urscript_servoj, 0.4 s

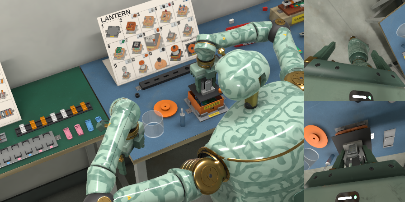R joints 105 47 -85 116 -126 116 50, 474 -190 103, 0 0 -100, -33 -94 0, 51. L joints 150 74 -105 135 163 -126 126, 350 299 217, 0 0 -100, 32 -95 0, 110. Torso joints 204. Base. Camera -481 890 1471, 54 -46 -71, -69 -72 -7
servoj([1.8393, 0.8132, -1.4876, 2.0219, -2.1997, 2.0283, 0.8732]) # right
rq_move(137) # right
servoj([2.6143, 1.2929, -1.8400, 2.3532, 2.8492, -2.2038, 2.1904]) # left
rq_move(0) # left
set_torso([0.204])
set_base([0.000, 0.000, 0.0000])

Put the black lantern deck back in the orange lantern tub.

servoj([1.8185, 0.8139, -1.4922, 2.0235, -2.2115, 2.0110, 0.8888]) # right
rq_move(148) # right
